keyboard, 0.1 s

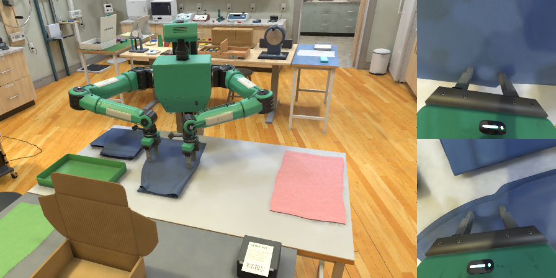R -307 837 1394, 0 100 0, 30 0 95, 61. L -109 838 1327, 0 100 -1, 30 1 95, 62. Base. Camera 854, -2 47 88, 100 3 0

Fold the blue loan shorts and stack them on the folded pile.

R> f1
